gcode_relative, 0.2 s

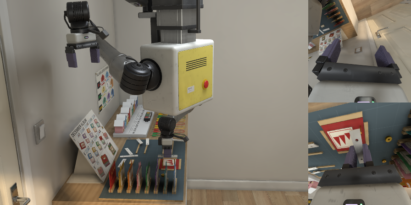R 189 -155 90, 0 0 -100, -56 83 0, 19. L 140 391 671, -3 -1 -100, -1 100 -1, 94. Base. Camera -829 1178 855, 61 -74 -27, -78 -63 -3

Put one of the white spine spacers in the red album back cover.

T1 G91 G1 X-5.9 Y3.4 Z-1.7 A0.1 B0.1 C-0.4 S0.1
